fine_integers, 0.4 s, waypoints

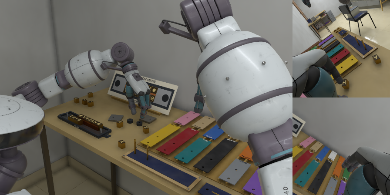R 650 -320 287, 0 0 -100, 100 0 0, 119, tips 21 -14 152, 30 130 154, 6 130 155. L 791 64 74, -3 -4 -100, 12 99 -4, 17, tips 21 -32 153, 23 -85 155, 9 -54 92. Base. Camera 25 -616 562, 71 59 -38, 64 -77 1
65035,-32028,28673,22202,22198,-11,11900,2127,-1358,15191,2995,12958,15361,573,13026,15452,79051,6446,7399,-1895,-31064,655,1721,2095,-3177,15284,2268,-8478,15498,890,-5397,9239,0,0,0

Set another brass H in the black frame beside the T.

65057,-32028,28654,22211,22209,1,11900,2124,-1353,15192,2996,12954,15362,572,13022,15453,81123,2811,5758,-5753,-30782,556,1761,2124,-3207,15286,2228,-8390,15489,887,-5404,9258,-9,4,1
